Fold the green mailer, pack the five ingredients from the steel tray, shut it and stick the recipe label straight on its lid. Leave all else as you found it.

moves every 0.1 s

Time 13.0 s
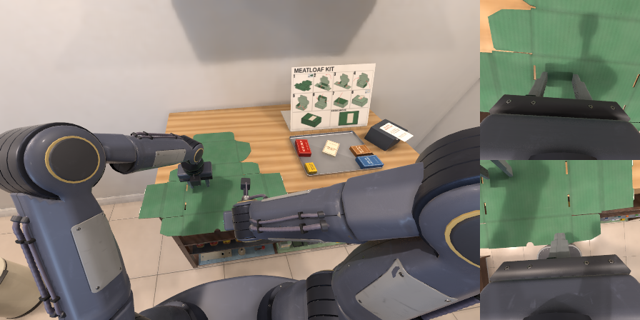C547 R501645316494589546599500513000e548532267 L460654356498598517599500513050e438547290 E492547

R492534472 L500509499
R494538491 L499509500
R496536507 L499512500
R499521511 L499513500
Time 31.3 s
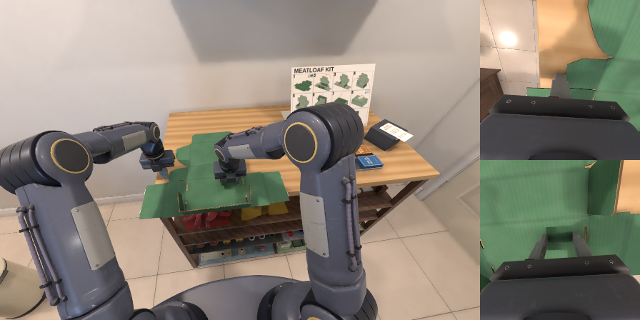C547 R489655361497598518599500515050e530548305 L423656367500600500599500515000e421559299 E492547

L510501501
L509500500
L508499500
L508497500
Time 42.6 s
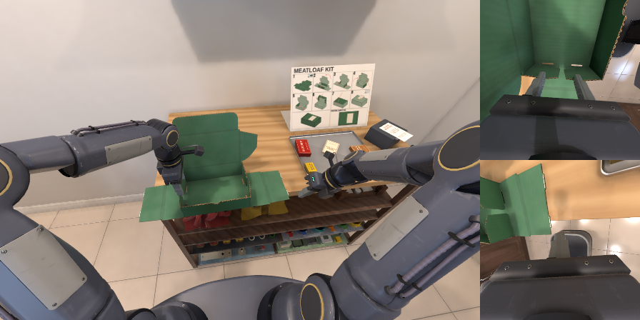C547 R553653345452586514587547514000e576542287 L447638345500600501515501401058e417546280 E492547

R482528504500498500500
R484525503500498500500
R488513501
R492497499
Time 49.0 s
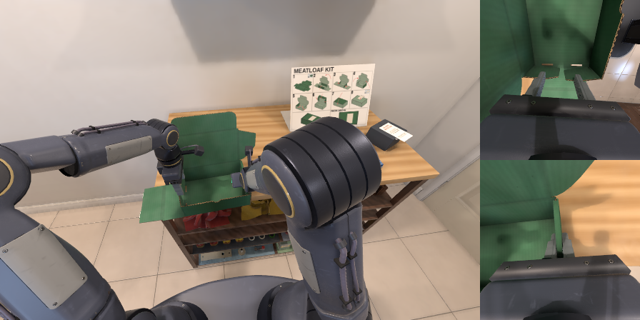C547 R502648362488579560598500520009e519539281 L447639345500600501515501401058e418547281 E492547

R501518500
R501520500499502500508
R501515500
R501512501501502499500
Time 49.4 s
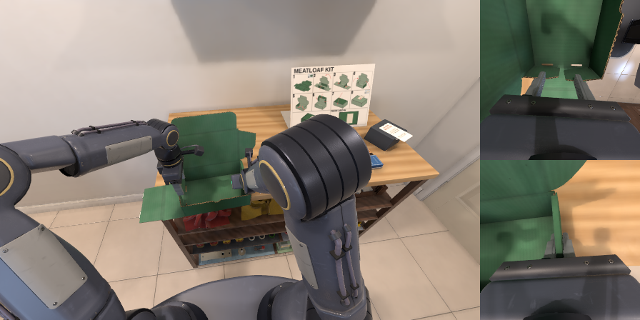C547 R503652361488581558598501519010e519540283 L448639345500600501515501401058e418547281 E492547

hold
R501510501
hold
R501510501502502500490 L500504498
R501508501 L500499498
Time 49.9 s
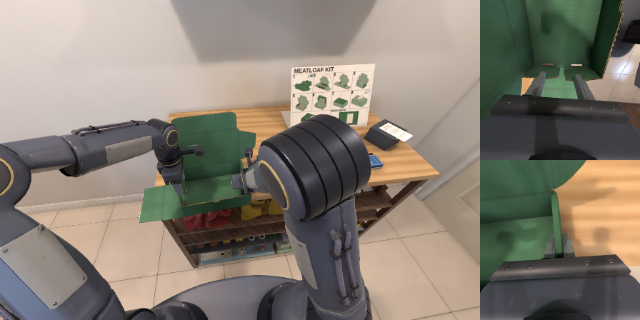C547 R503652361488581558598501519010e519540283 L447638345500600501515501401058e418546281 E492547

R501506501 L500492498
R501505501 L497480495
L491472490501498499460
L481479480500492497460
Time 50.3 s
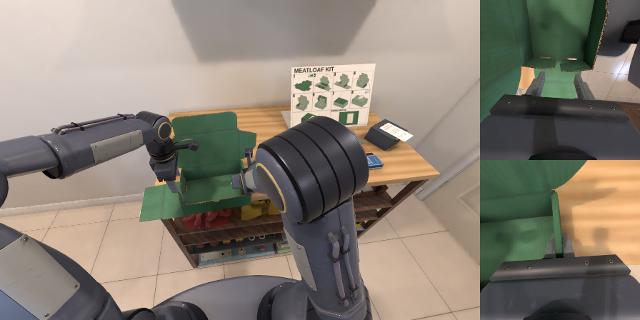C547 R503652361489581558598500518009e518540282 L445630341501600501518501402058e417544275 E492547

L474490472498484494460
L472498471497474491500
L475502475497468488460
L474506479497465487469
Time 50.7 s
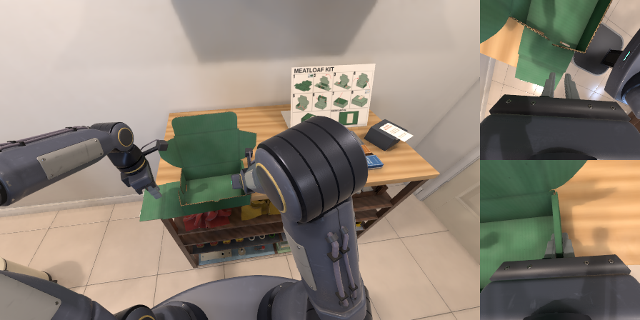C547 R503652361489581558598500518009e518540283 L433630330517599501556492417018e414540260 E492547

L473509484496465487500
L473512487496465487500
L471515489497464488500
L471516491497464488500
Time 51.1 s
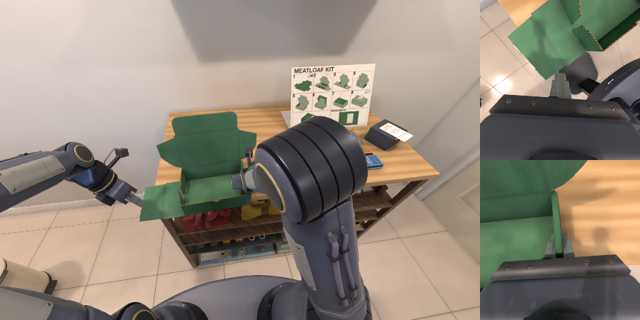C547 R503652361489581558598500518009e518540283 L420636324533594510587474459000e412540253 E492547

L471515491497464487500
L471515491497465487500
L471518492497466488500
L478526494498475491500
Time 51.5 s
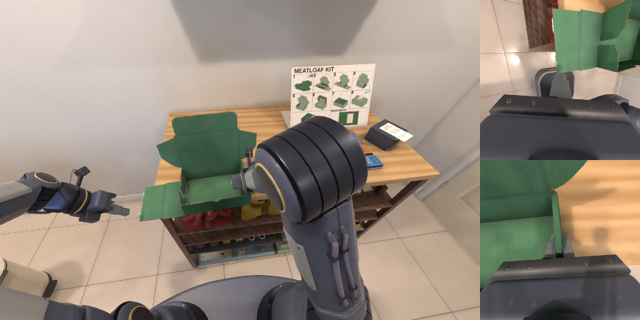C547 R503652361489581558598500518009e518540283 L407644320541587526589456508000e410541251 E492547

L485532495499485495500
L492521497
L498507499500499500500
hold
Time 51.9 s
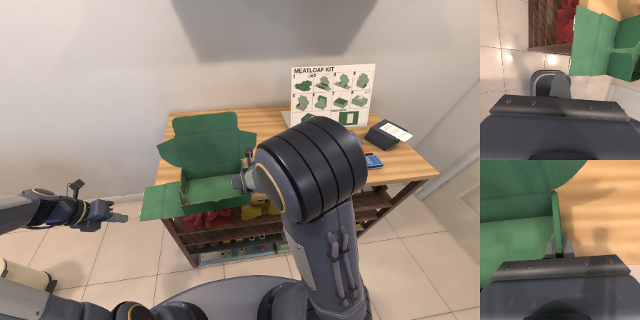C547 R503652361489581558598500518009e518540283 L404651319542586529587453515000e405544255 E492547

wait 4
L502499500
hold
hold
hold
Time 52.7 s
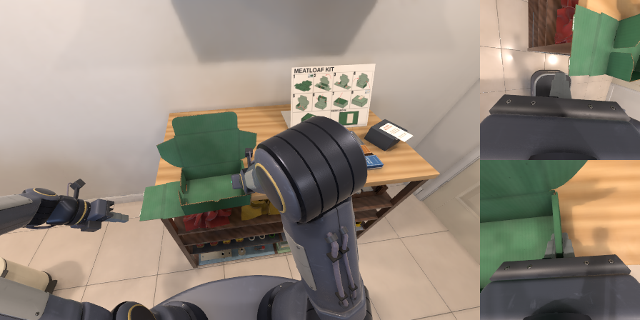C547 R503652361489581558598500518009e518541283 L404651319542586529587453515000e406544255 E492547

L507511505500499500500
L514523510
L515527510
L513524509500499500500
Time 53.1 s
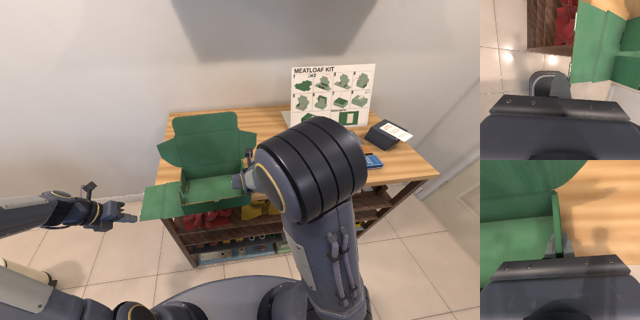C547 R503652361489581558598500518009e518540282 L409659323542586529587453516000e402547261 E492547

L511513506
L509497502
L509474500
L510456501
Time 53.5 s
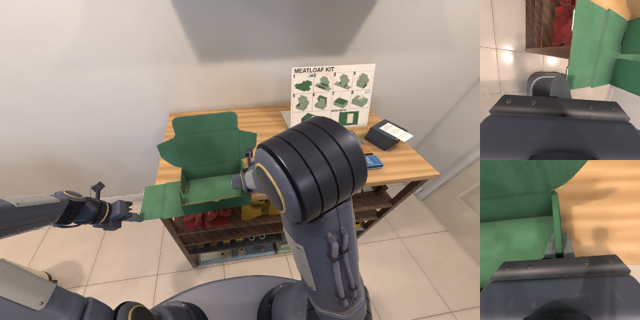C547 R503652361489581558598500518009e518540282 L412658324541586530587453517000e404546261 E492547

L513458502
L515467502
L515473502
L517472502
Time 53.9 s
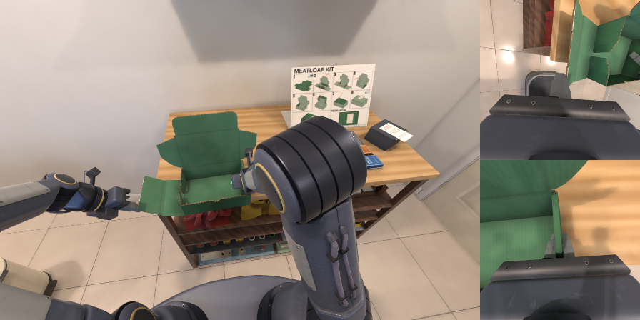C547 R503652361489581558598500518009e518541283 L418643326541586530587453517000e411540252 E492547

L526467504
L532465505
L518482502
L497502499
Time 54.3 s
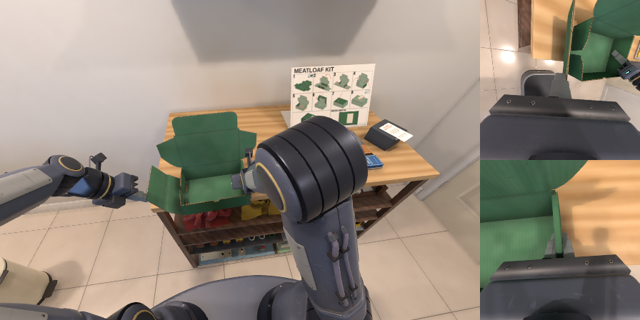C547 R503652361489581558598500518009e518540283 L427631327541586530587453517000e415538246 E492547

L486515498
L483521497
L483524497
L483525497
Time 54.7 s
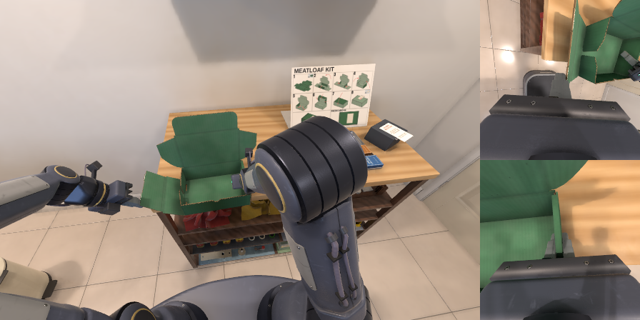C547 R503652361489581558598500518009e518541283 L420639326541586529586453517000e412539250 E492547

L481533499
L481540504
L485531521
L491515538
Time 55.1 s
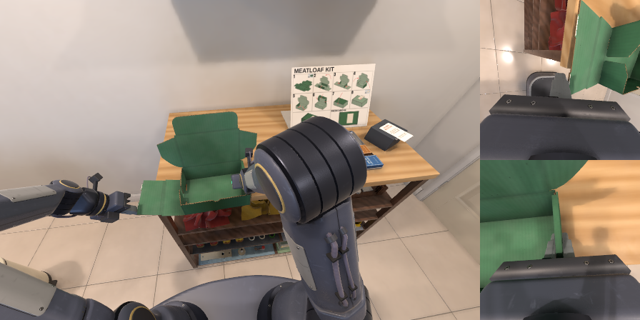C547 R503652361490581558598500518009e518541282 L412654329542586529586452517000e405546262 E492547

L496504545e490517529
L499497541
L507484524
L516471510501500501520
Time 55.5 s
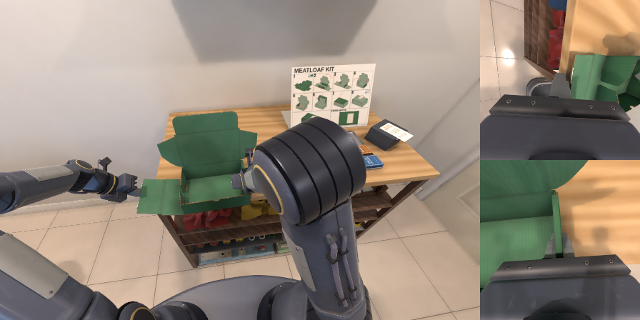C547 R503651361490581558598500517009e518541282 L412653345542586529586453517000e403550271 E492547

L520462503
L521459502500500500540
L523461504500500499500
L526467504501500498540
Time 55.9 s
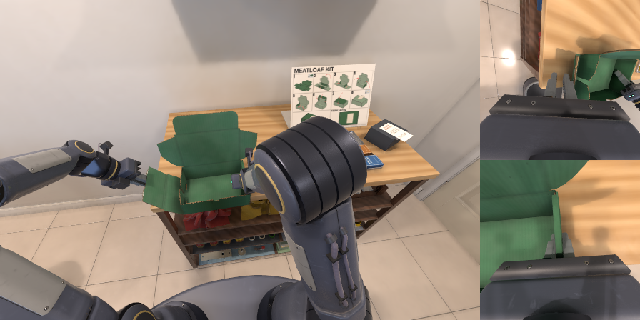C547 R503651361489581558598500518009e518540282 L420636347541586530587453517019e409544265 E492547

L528476504502499497540
L529484505504498496540
L531492505506497495536
L533500505507497494528
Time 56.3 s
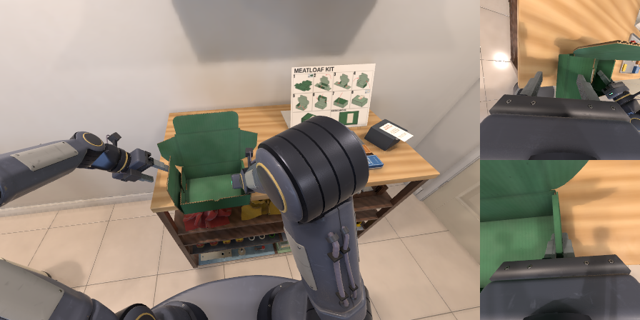C547 R503651361489581558598501518009e518540282 L433629350545582536583447516077e412542261 E492547

L533508505508496496500
L531513505509494500485
L527515504508494507500
L523515503506495514470
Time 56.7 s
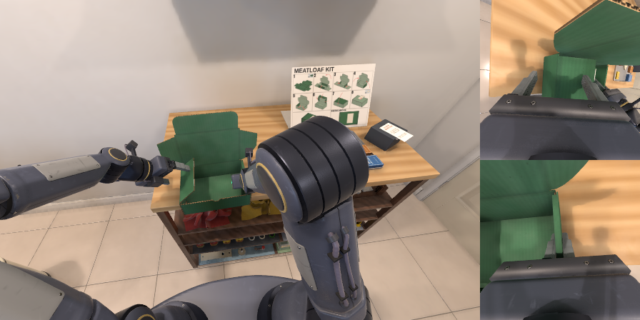C547 R503651361489581558598500518009e518540282 L446634352540577549583446516090e414541262 E492547

L518514502505496515500
L513514501505497515500
L507515501504497515491
L504517500504498515500
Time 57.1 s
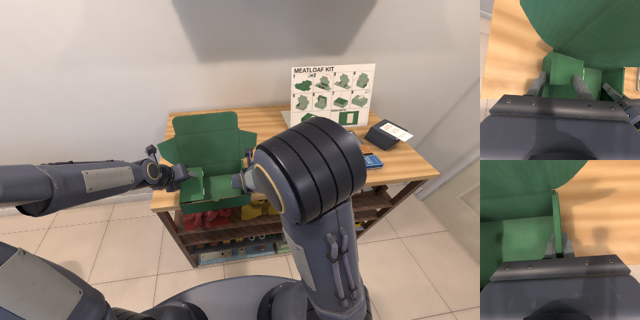C547 R503652361490581558598500518009e518541282 L451640353519580557592465518054e427537266 E492547

L503520499503499516495
L500520499502499517500
L500519500502499517492
L497516500500500515494
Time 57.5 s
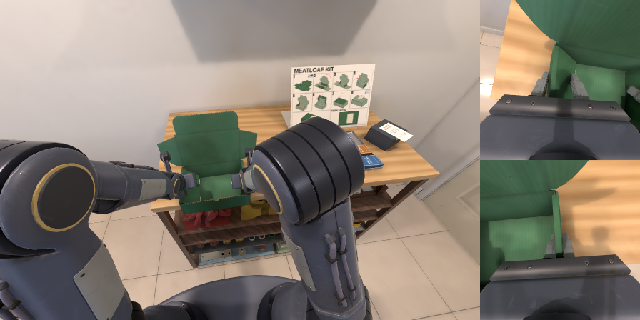C547 R503652361490581558598500517009e517541282 L450646353497579561597489520043e455537271 E492547

L498514500498501512491
L495508500498500506500
L493502499499500502478
L492498498
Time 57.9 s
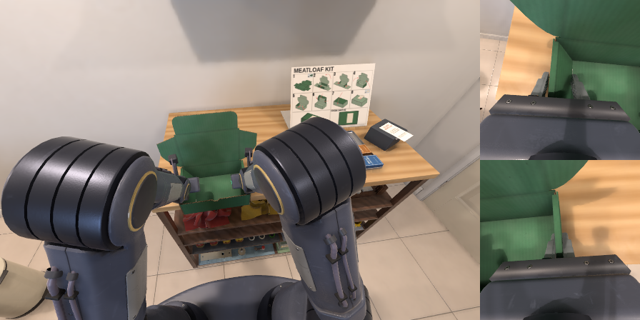C547 R503651361490581558598500518009e517541282 L449649353489579560598500519040e465539273 E492547

L493496498500500500472
L494495499
hold
L499499500499500502492
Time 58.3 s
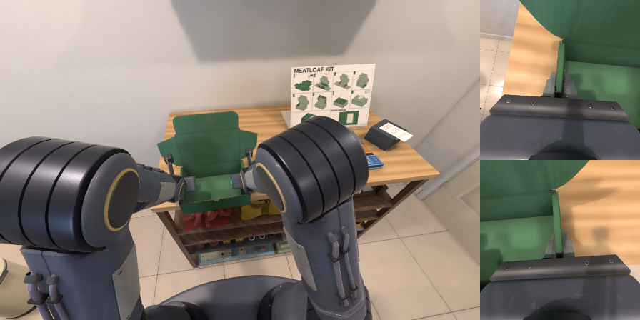C547 R503651361489581557598500518009e518540282 L447648352490580560598498519016e461538272 E492547

R500505501503500500500 L499499500500500502492
L501499500500500501494
L502499500500500501495
hold
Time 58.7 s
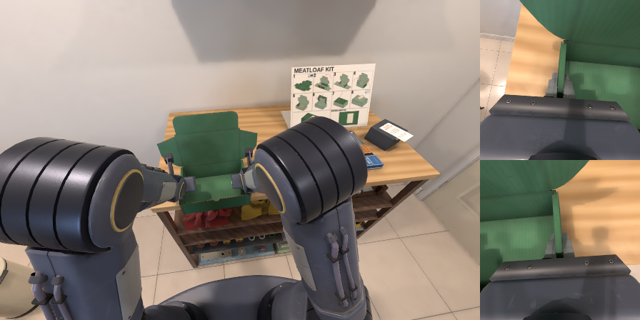C547 R503651361489581558598500518009e518540282 L446648352488580559598500519009e463538272 E492547

hold
R500505501503500500508 L502505500500500499508
L502510500
L502513500
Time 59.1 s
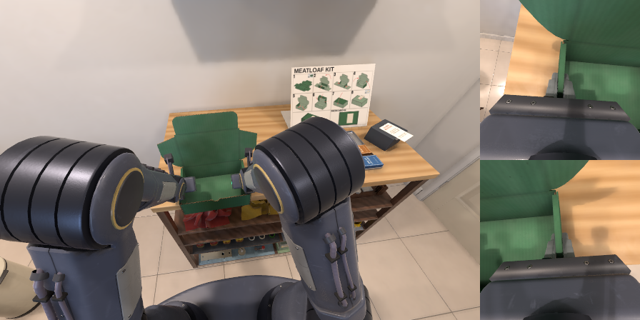C547 R503652362490581558598500518009e517541283 L446649353489580559598500519009e462539273 E492547

L502517500
L502517501500500500508
L501513500
hold
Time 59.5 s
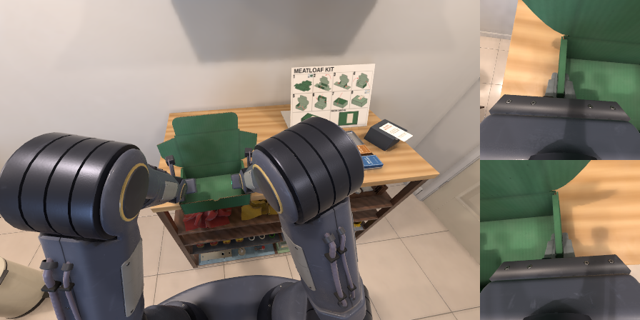C547 R503652362490581558598500518009e517541283 L446651353489581558598500519010e462540276 E492547

R500505501502500501500 L501511501
hold
hold
R500501500502500500490 L501504501503500500490
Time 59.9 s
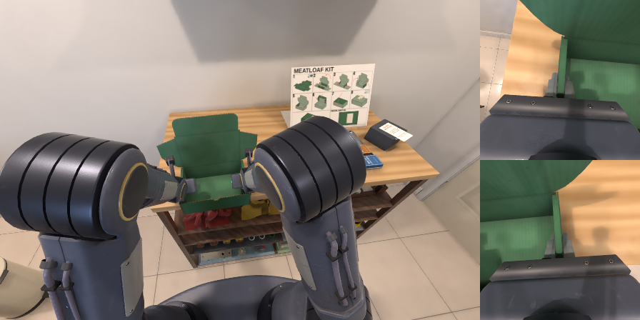C547 R503652362489581558598500518009e518541283 L446652353489581557598500519009e462540276 E492547

R500496500 L501497501
R500492501 L501492501
R499489499 L501489500
R496491496500502500500 L498491500500502500500
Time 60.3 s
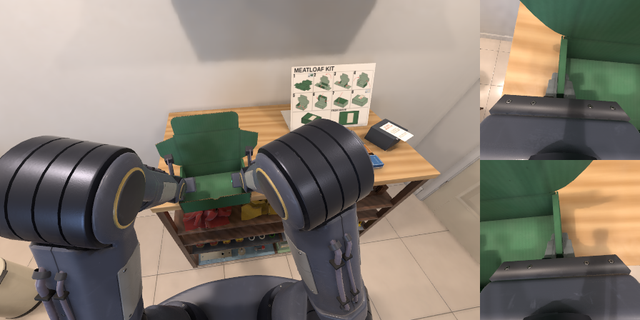C548 R503649361489580559598500518009e518540279 L446649352489580559598500519009e462538272 E492547

R494494494500503500500 L495494501500503500500
L496497501
R498499498500501501500
hold
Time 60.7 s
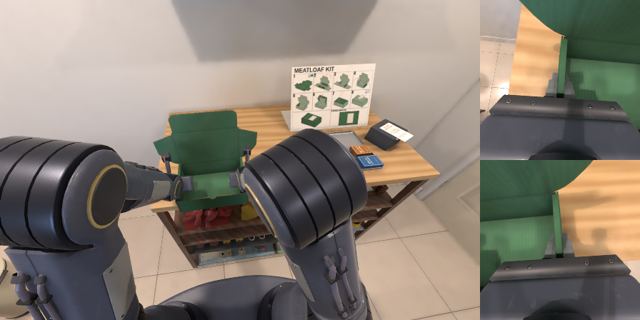C547 R502647360491580559599500515009e515540276 L445647353490580559599500516009e458537272 E492547

hold
hold
B503494500
B509482500
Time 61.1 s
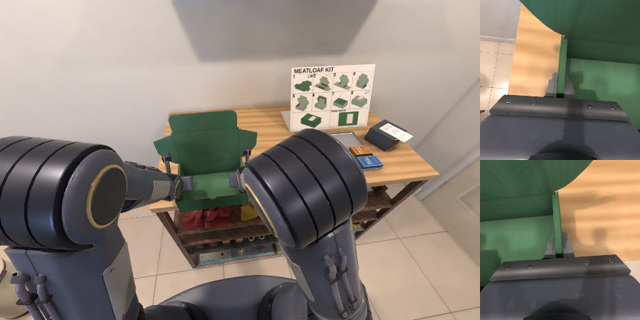C547 R502647360491580560599499515009e515540276 L445647353491580560599500516009e458538272 E492547

B515470500
B519460499
B523453499
B526448499
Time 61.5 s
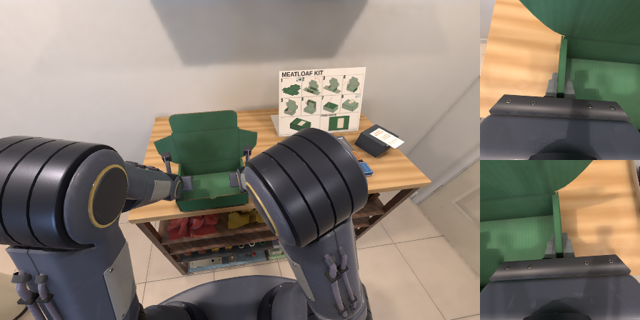C547 R502647360491580559599500515009e513540274 L445647353490580559599500516009e456538270 E492547

B527445499
B526446499
B523452499
B521457500
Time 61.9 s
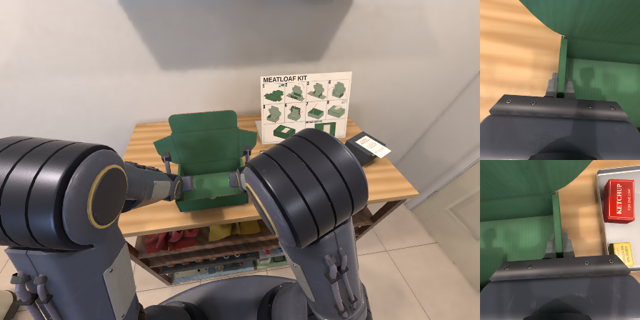C548 R501647360491580559599500515009e512540274 L444647353490580559599500516009e456538270 E492547

B516467500
B511478499
B505489499
hold
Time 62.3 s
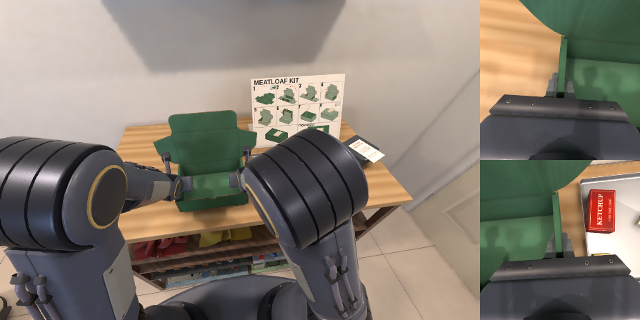C548 R501648360491580559599500515009e514540275 L444648352490580559599500516009e457537271 E492547

hold
hold
hold
hold
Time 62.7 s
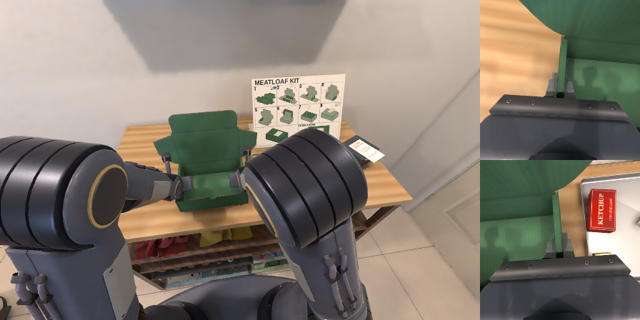C547 R502648360491580559599500515009e515540276 L444648353490580559599500516009e458538272 E492547

hold
R500501499 L502501500
R501503500501501500500 L503503501
R501504500 L503504501
R501504499 L503504500
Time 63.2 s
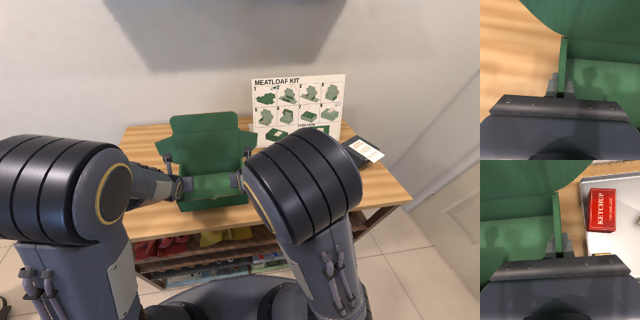C547 R502649360491580560599500515009e514540277 L445649353490580560599500516009e459538273 E492547

R501505499 L503505500
R500505499500501500526 L502505500500499499526
R499503499
hold
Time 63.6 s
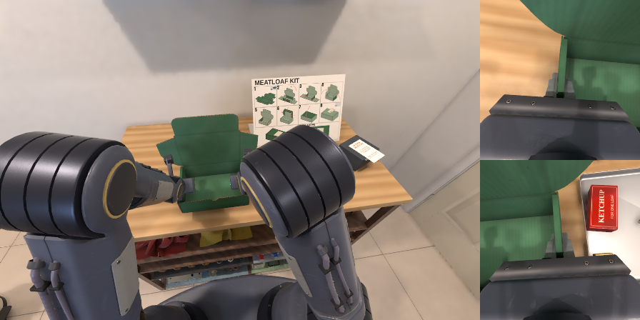C547 R503651360492580560599499515009e514541279 L445651353491580559599500515009e459539275 E492547

hold
hold
hold
hold
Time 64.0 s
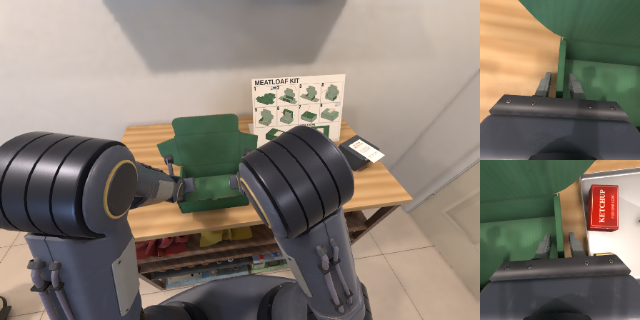C547 R502651360492580560599500514035e514541279 L446651353491580559599499516035e459539275 E492547

hold
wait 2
R502485487 L501485488
R504468475 L502469478
R507456465 L501457475501500501500
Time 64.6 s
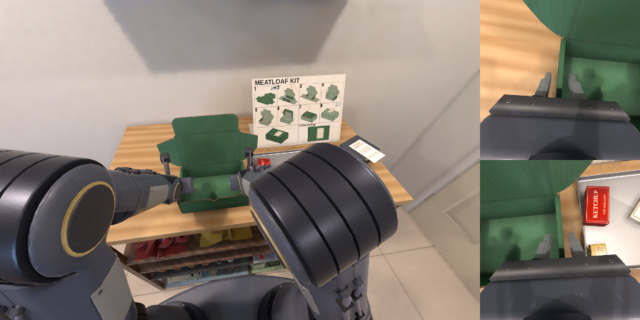C547 R503641353492580560599500514035e516538268 L446642347491580560599499516035e459535266 E492547

R514456466498503501540 L497455482501502500500
R532468477491509502540 L494463494501511498500
R548482490485515503540 L493472505502519497500
R549494503484516503539 L492479509503520498500
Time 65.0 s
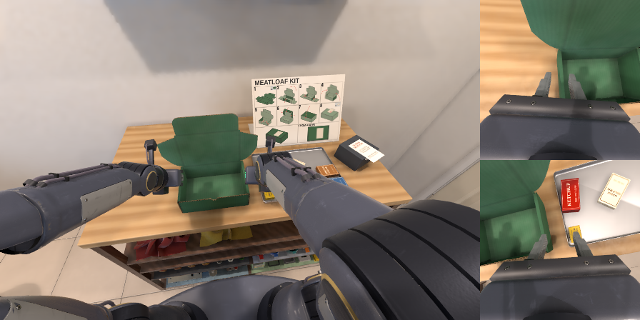C547 R518629346496588548600505499059e527534252 L444627346505578562600496497035e439532249 E492547

R543501512486514502500 L493482509504518498500
R539504517488513502500 L494484509504517498500
R536505523487513502500e492505543 L494484509503518498500
R534506529486514502500e487510554 L494482509503520497500
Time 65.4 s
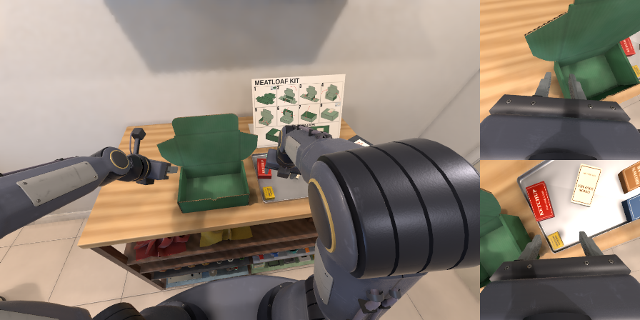C547 R534631355501596529597506478076e528534268 L441620350524575562595494470035e423535247 E492547

R534507535485516503500e491516562 L493481510504522497500
R538508539484517504500e496524571 L493479511505524497500
R539508540484516504500 L492478512505526496500
R536508538488513503500 L492477511505526496500e501504529
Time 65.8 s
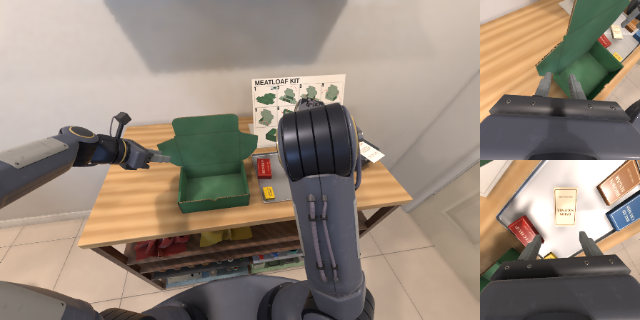C547 R550635372501600505589502454076e525544297 L437611355550569553577492437035e421536253 E492547

R529506530492509502500 L491477510506526496500e501507534
R514502514 L491477509505526496500
R504500503500501500500 L489477509504526496500
R500499499 L489477509505526496500
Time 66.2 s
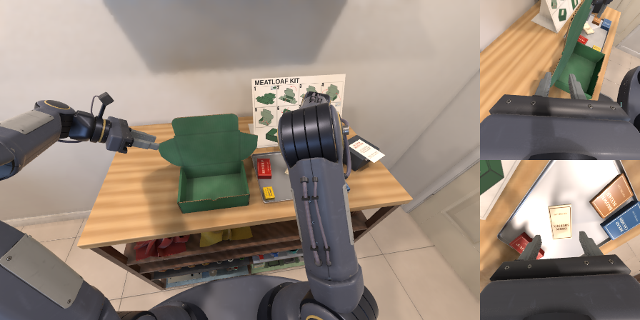C548 R555636378500600500586500449076e528551309 L432600360571562534547494412035e420540268 E492547

L490479509505526497500
L490479508504525497500
L492484506503520497500
L496492502
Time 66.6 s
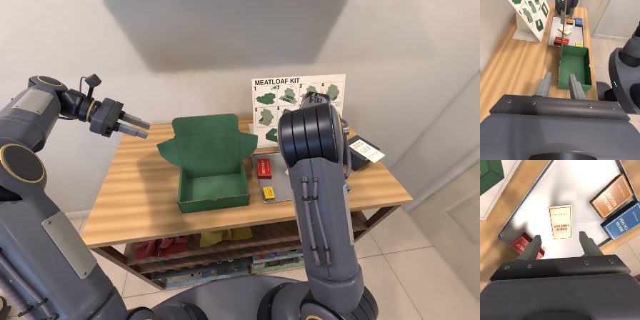C548 R555636378500600500586500449076e528551308 L428593363581557512516499401035e416551285 E492547

L500498499500503499500
hold
hold
hold
hold
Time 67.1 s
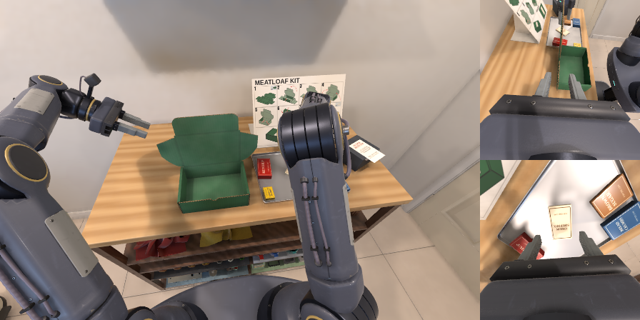C548 R555636378500600500586500449076e528551308 L428593363581557511515498401035e415552286 E492547

R502499499 L501500498
hold
hold
hold
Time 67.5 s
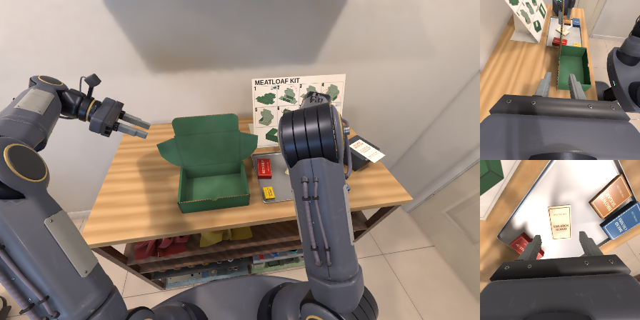C548 R556636378500600500586500449076e529551308 L428593363581557511515498401035e415552286 E492547

R501516501
R503532502
R503535501
R502529500
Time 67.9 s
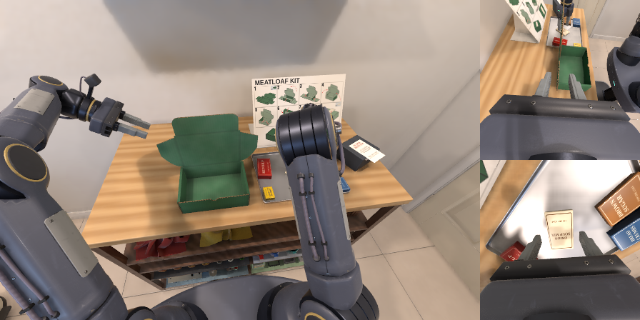C548 R556649379500600500586500449076e528555313 L428593363581557511515498401035e415552286 E492547

R501522500
R500514499
R500507499
hold
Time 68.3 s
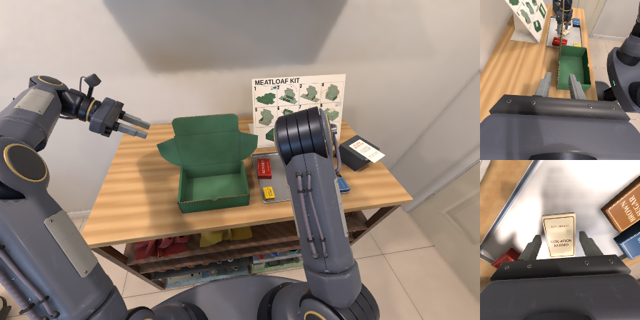C548 R557654379500600500586500449076e529558316 L428593363581557511515498401035e415551286 E492547

hold
R500498499500500500497
hold
hold
R501500499500500500497
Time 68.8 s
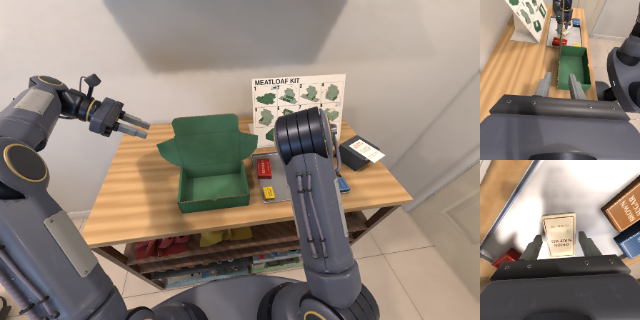C548 R556654379500600500586500449073e528558315 L428593363581557511515498401035e415552286 E492547

hold
R500500499500500500497
R500499499
R500499499500500500497
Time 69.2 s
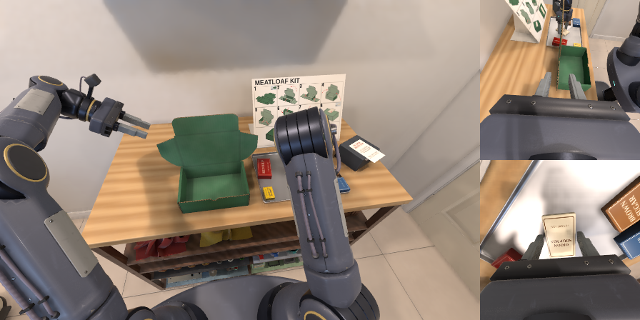C548 R556654379500600500586500449067e528558316 L428593363581557511515498401035e415552286 E492547

hold
R501499499500500500497
hold
R501499499501500500497
